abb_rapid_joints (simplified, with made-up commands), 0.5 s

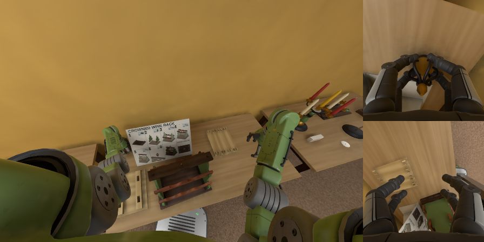R joints 20 -16 81 46 123 145 -83, 475 -340 277, 0 0 -100, -100 -10 0, 77, tips 19 -46 146, 18 47 147, -18 46 147, -18 -46 146. L joints 42 22 13 42 157 91 -35, 444 500 19, 3 -5 -100, 82 57 0, 14, tips 21 14 144, 18 -16 145, -18 -15 145, -18 16 145. Torso joints 818. Base. Camera 108 14 908, 61 10 -79, 17 -99 0
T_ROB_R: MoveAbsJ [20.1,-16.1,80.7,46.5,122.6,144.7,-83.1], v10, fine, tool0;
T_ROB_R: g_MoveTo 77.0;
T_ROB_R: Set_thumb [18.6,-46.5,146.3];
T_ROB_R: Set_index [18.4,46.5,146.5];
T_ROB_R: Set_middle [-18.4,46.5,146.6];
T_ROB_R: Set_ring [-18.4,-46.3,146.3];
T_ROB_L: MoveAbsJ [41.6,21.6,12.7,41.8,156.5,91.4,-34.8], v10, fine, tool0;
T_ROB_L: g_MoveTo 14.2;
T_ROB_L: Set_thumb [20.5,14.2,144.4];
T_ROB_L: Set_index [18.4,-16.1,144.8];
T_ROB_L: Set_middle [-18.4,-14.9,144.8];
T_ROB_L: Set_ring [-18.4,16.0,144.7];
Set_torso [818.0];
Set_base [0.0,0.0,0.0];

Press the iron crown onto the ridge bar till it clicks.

T_ROB_R: MoveAbsJ [20.2,-16.1,80.7,46.5,122.6,144.7,-83.2], v10, fine, tool0;
T_ROB_R: g_MoveTo 77.6;
T_ROB_R: Set_thumb [18.6,-47.4,146.2];
T_ROB_R: Set_index [18.4,46.4,146.6];
T_ROB_R: Set_middle [-18.4,46.4,146.7];
T_ROB_R: Set_ring [-18.4,-46.6,146.3];
T_ROB_L: MoveAbsJ [41.7,18.3,16.7,45.3,154.1,96.9,-36.9], v40, fine, tool0;
T_ROB_L: g_MoveTo 0.0;
T_ROB_L: Set_thumb [17.5,-18.9,122.3];
T_ROB_L: Set_index [18.4,31.7,107.4];
T_ROB_L: Set_middle [-18.4,31.6,108.0];
T_ROB_L: Set_ring [-18.4,-32.0,107.7];
Set_base [0.1,0.1,0.0];
